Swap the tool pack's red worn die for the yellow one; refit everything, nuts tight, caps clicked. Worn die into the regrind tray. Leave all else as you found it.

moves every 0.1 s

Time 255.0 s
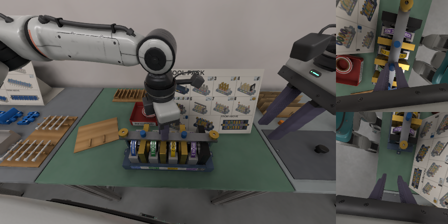C546 R568565293500600500503500600036e625519250 L497587303500600500532500405018e421515306 E510546

hold
hold
hold
L500499500
L500492500
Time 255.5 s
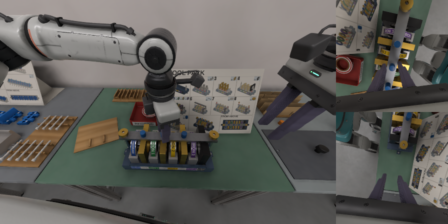C546 R568565293500600500503500600036e625519250 L497586303500600500532500405036e421515306 E510546

L499483500
L496473499
L489467499
L473473498
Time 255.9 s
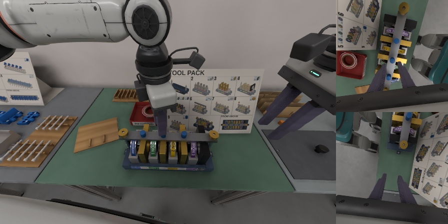C546 R568565293500600500503500600036e625519250 L493574302501600500532500405036e419511304 E510546

L457483496e460498483
L449490495e453502478
L448493495e453507475
L448494495e454512473
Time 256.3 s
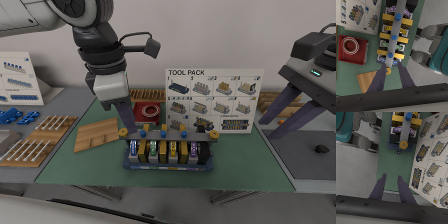C546 R568565293500600500503500600036e625519250 L471569300501600500532500405036e399512295 E510546

L448494496e457513470
L447494495
L447495495
L448495496
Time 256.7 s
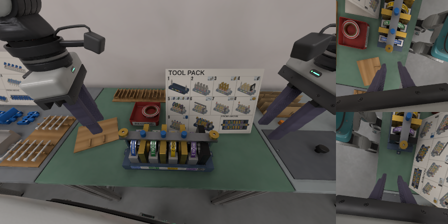C546 R568565293500600500503500600036e625519249 L448566298501600500532500405036e380519279 E510546

L451495496
L462496496
L475497498
L487499500
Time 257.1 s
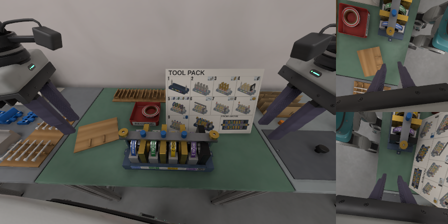C546 R568565293500600500503500600036e625519250 L434565297501600500532500405036e371526267 E510546

hold
hold
L500500500
hold
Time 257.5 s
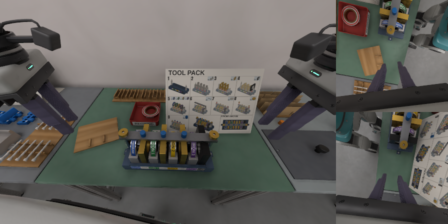C546 R568565293500600500503500600036e625519250 L433565297500600500532500405036e370527267 E510546

hold
hold
hold
hold
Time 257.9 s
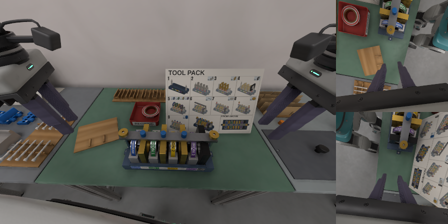C546 R568565293500600500503500600036e625519250 L433565297500600500532500405036e371527267 E510546

hold
hold
hold
hold
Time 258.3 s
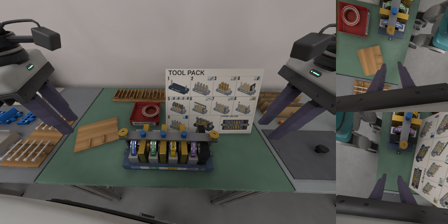C546 R568565293500600500503500600036e625519250 L433565297500600500532500405036e371527267 E510546

done
